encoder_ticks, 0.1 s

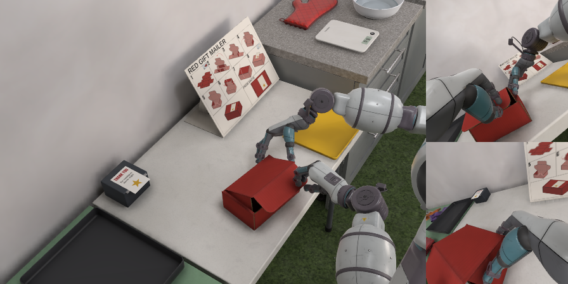R joints 24 29 -19 98 66 -60 32, 617 -93 91, -25 77 -59, 96 12 -25, 105, tips 22 -4 154, 29 117 157, 6 124 154. L joints 19 34 -62 129 -47 -63 71, 468 -18 135, 60 -12 -79, -78 15 -61, 6, tips 21 -45 153, 30 -71 154, 6 -71 155. Torso joints 540. Base. Camera 22 942 1338, 46 -55 -69, -81 -58 -8
2322,2377,1827,3168,2801,1370,2407,105,22,-4,154,29,117,157,6,124,154,2259,2438,1338,3512,1508,1334,2857,6,21,-45,153,30,-71,154,6,-71,155,540,0,0,2048

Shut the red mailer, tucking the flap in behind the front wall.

2319,2370,1823,3160,2800,1377,2401,110,22,-9,153,30,127,154,6,125,154,2259,2438,1338,3512,1508,1333,2856,6,21,-45,154,30,-71,155,6,-70,154,540,0,0,2048
